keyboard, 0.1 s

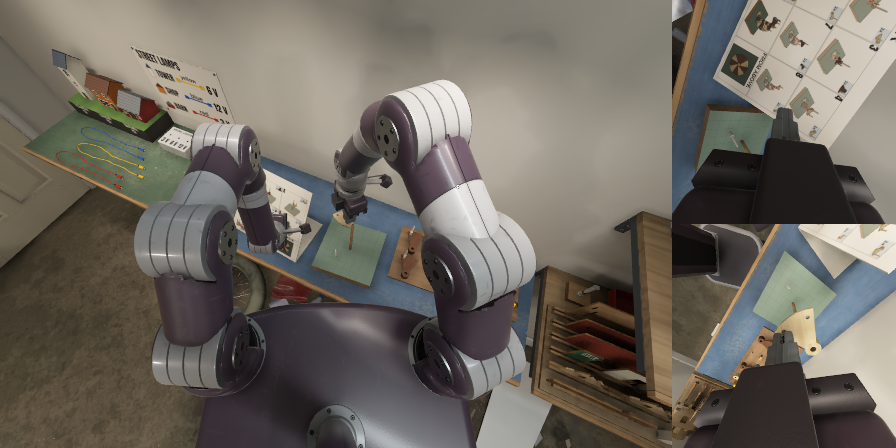R 38 675 412, 1 100 -1, -40 1 91, 4. L -162 779 447, 4 77 64, 5 -64 77, 0. Base. Camera 1004, 0 87 50, 100 0 0

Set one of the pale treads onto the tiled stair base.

R> f4 x4
